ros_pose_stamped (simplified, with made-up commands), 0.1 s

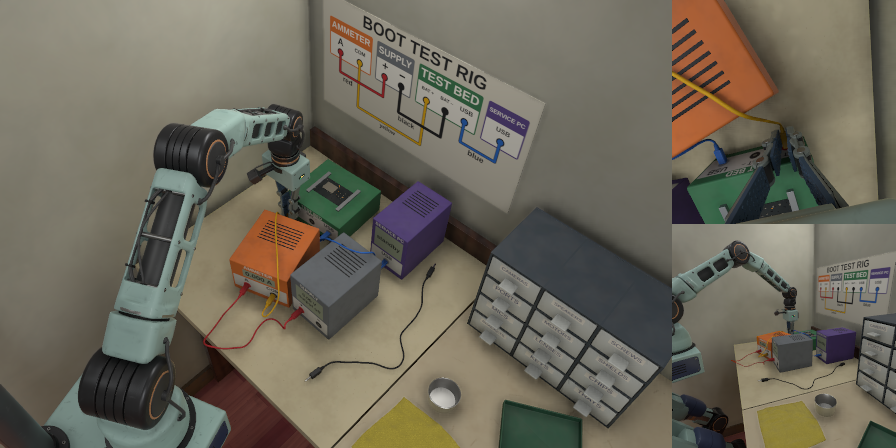R 642 42 795, 0 0 -100, 31 95 0, 10. Base. Camera -216 -428 1902, 60 24 -76, 38 -92 1
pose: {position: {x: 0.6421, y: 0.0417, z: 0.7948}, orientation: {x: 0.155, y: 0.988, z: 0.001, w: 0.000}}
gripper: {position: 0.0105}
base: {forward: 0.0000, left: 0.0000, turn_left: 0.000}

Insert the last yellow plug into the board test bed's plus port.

pose: {position: {x: 0.6421, y: 0.0418, z: 0.7938}, orientation: {x: 0.155, y: 0.988, z: 0.001, w: 0.000}}
gripper: {position: 0.0277}
base: {forward: -0.0001, left: 0.0000, turn_left: 0.000}
